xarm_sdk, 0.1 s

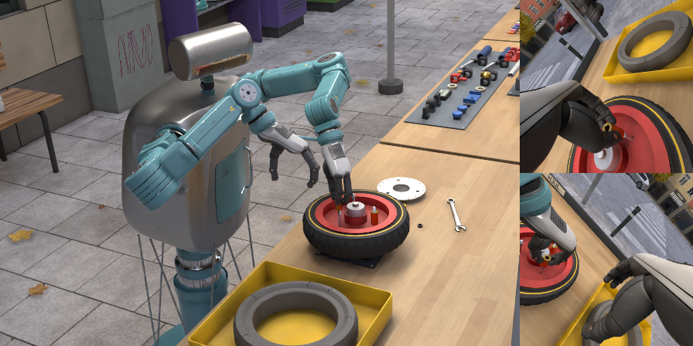R 446 -262 273, -1 0 -100, 100 0 -1, 75, tips 15 2 124, 21 92 125, 4 92 125. L 508 -134 161, 0 0 -100, -69 72 0, 10, tips 16 -31 124, 21 -56 125, 4 -56 126. Base. Camera 1018 -1639 1020, -39 81 -44, 92 39 -8
right.set_servo_cartesian([446.4, -262.5, 273.0, -179.7, 0.0, 90.0])
right.set_gripper_position(663)
right.move_thumb(15.2, 1.6, 124.1)
right.move_index(21.1, 91.5, 125.5)
right.move_middle(4.1, 91.6, 125.0)
left.set_servo_cartesian([508.5, -134.5, 160.5, -179.9, 0.2, -136.1])
left.set_gripper_position(93)
left.move_thumb(15.7, -30.9, 124.2)
left.move_index(20.9, -56.3, 124.9)
left.move_middle(4.3, -56.3, 125.7)
base.move(0.0, 0.0, 0.0)

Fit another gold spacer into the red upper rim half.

right.set_servo_cartesian([447.1, -262.6, 272.4, -179.6, 0.0, 90.0])
right.set_gripper_position(661)
right.move_thumb(15.1, 2.0, 124.2)
right.move_index(21.1, 92.3, 125.7)
right.move_middle(4.1, 91.8, 125.0)
left.set_servo_cartesian([509.8, -134.3, 154.9, -180.2, 0.2, -136.1])
left.set_gripper_position(0)
left.move_thumb(15.7, -41.4, 121.2)
left.move_index(20.9, -52.4, 123.9)
left.move_middle(4.6, -51.8, 124.0)
base.move(0.2, -0.1, 0.0)
